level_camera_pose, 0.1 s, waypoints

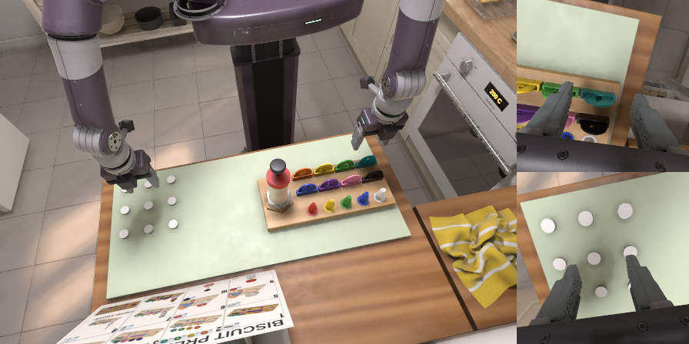R -330 660 385, -3 99 12, 98 0 19, 54. L 250 659 493, -2 99 12, 98 0 18, 69. Base. Camera 776, -5 85 53, 100 6 0
R417665346497599512598500519054 L563665373498599512598500518069 B500500500

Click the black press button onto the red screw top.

done
